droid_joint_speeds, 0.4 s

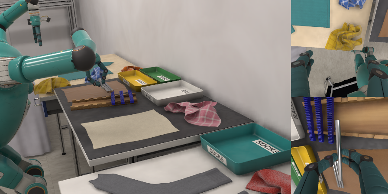R joints 115 68 -59 126 87 -99 -87, 472 -145 77, 29 -4 -96, -94 15 -29, 6, tips 0 -12 145, 12 12 146, -12 11 146. L joints -66 95 139 121 -50 115 -46, 267 381 230, 0 0 -100, 0 -100 0, 126, tips 0 75 145, 12 -74 147, -12 -74 147. Torso joints 327. Base. Camera 115 -1749 498, 32 90 -30, 93 -36 -8

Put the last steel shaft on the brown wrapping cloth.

[0.16, -0.60, -0.17, -0.30, -0.22, -0.02, 0.10, 1.00, 0.000, 0.000, 0.000, 0.000, 0.000, 0.000, 0.000, 0.000, 0.000, 0.00, 0.00, 0.00, 0.00, 0.00, 0.00, 0.00, 0.00, 0.000, 0.000, 0.000, 0.000, 0.000, 0.000, 0.000, 0.000, 0.000, -0.001, 0.000, 0.000, 0.000]
